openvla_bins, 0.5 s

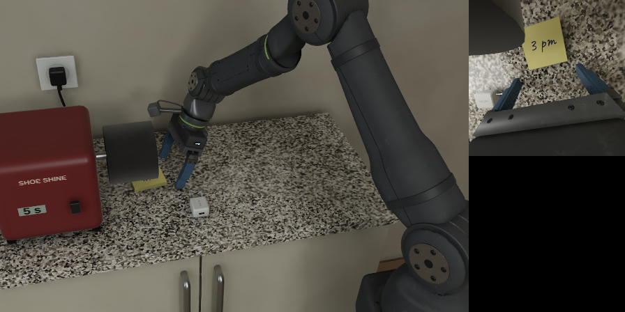R -145 27 1341, -40 81 43, -39 -57 72, 110. Camera 864, 5 -79 -61

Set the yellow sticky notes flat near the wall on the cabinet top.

104 132 124 114 107 154 255
